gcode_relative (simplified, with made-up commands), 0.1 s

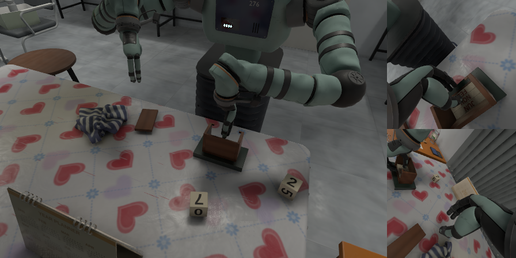R 469 -201 202, 0 0 -100, 87 49 0, 28, tips 13 19 105, 18 60 105, 4 59 105. L 452 71 67, 43 4 -90, 90 7 43, 21, tips 13 -23 104, 18 -56 105, 3 -56 105. Base. Camera 963 171 530, -70 -28 -66, -39 92 3

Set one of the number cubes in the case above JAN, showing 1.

T1 G91 G1 X0.0 Y0.0 Z0.0 A0.0 B0.0 C0.0 S27.8
T2 G91 G1 X-5.2 Y0.2 Z17.9 A0.0 B0.0 C0.0 S20.4
